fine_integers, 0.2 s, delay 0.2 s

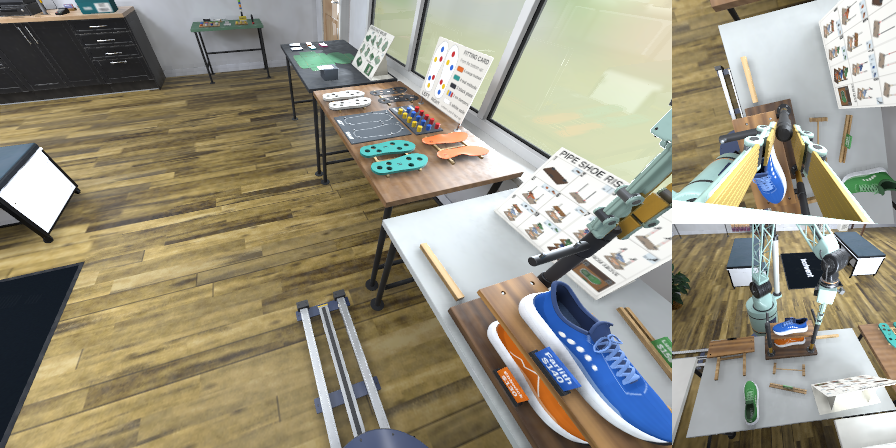R 610 29 382, 0 0 -100, 56 -83 0, 31. Base. Head 37 48. Camera 43 258 731, 53 41 -74, 61 -80 0
61029,2894,38232,-30061,-9110,-20,3112,0,0,0,6509,8363

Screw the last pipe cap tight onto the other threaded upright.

61024,2902,38227,-31085,-3951,41,0,2,12,0,6493,8365
